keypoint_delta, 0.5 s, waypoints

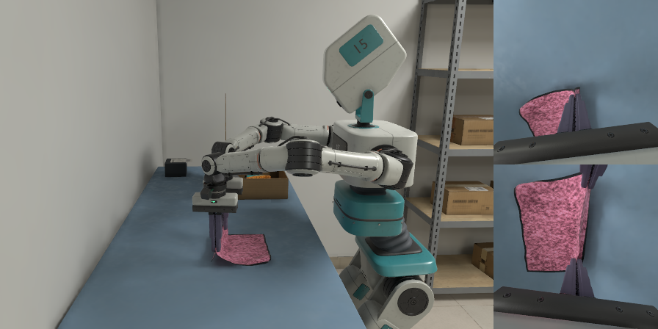R -76 557 1399, 0 100 0, -100 0 8, 2. L -90 557 1225, 1 100 0, -100 1 9, 2. Base. Camera 611, 0 24 97, 100 0 0

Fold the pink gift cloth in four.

R481531494495500499504500498 L481531494503500499494500500 B500500500
